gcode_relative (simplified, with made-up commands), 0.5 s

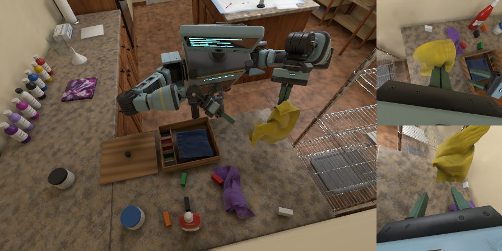R 473 -37 1088, 50 70 -51, 75 -5 66, 57. L 539 126 1234, 51 -25 -82, -43 -90 0, 2. Base. Camera 932 -287 1763, -57 7 -82, 19 98 -5

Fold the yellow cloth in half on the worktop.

T1 G91 G1 X12.6 Y21.6 Z-10.7 A-8.3 B-13.8 C8.6 S56.5
T2 G91 G1 X-0.1 Y0.0 Z16.1 A0.0 B0.0 C0.0 S0.0
